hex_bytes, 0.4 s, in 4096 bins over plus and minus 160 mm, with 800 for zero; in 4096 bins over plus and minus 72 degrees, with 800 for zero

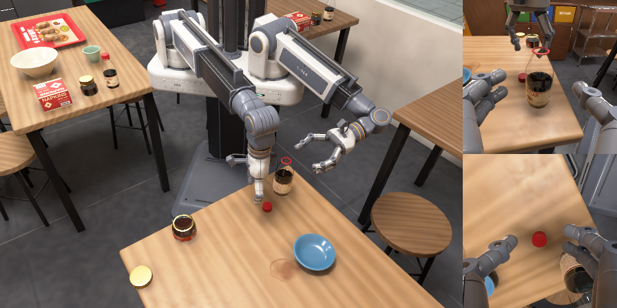R 73 746 636, 0 100 0, -5 0 100, 54, tips 0 -36 145, 12 35 146, -12 35 146. L 232 714 737, -89 26 -38, -39 0 92, 80, tips 0 49 145, 12 -48 147, -12 -48 147. Camera 833, 0 69 72, 100 -1 0

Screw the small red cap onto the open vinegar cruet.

6537FC8928008086D59118008008008008008008008008008008008008008008005B9800800800800800800800800800
